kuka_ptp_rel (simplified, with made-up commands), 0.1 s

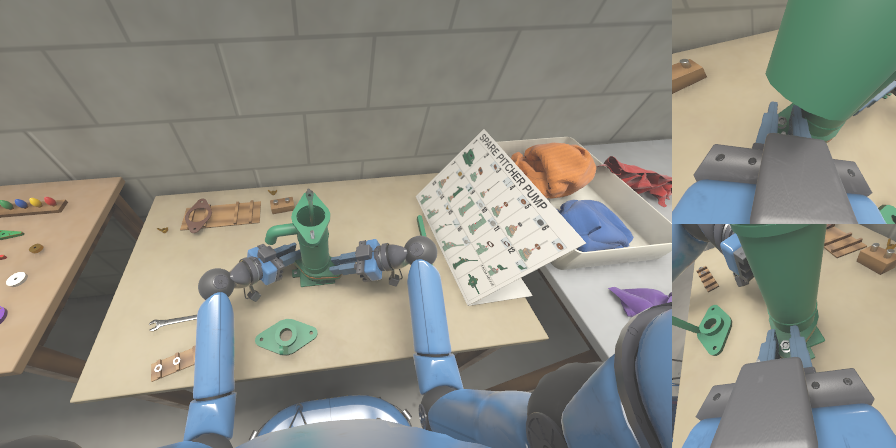R joints 5 1 111 61 -93 -66, 479 -53 77, 21 86 -47, 97 -24 0, 19. L joints 2 -3 110 58 -66 -59, 539 57 76, 56 -76 -35, -80 -59 1, 19. Torso joints 515. Base. Camera 105 -9 716, 63 -7 -78, -11 -99 0

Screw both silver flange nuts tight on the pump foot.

R: PTP_REL {A1 -0.17, A2 2.67, A3 -3.40, A4 1.26, A5 -3.75, A6 -2.65}
R: GRIP(14.4)
L: PTP_REL {A1 -2.89, A2 -2.05, A3 1.95, A4 -6.25, A5 5.87, A6 6.04}
L: GRIP(14.3)
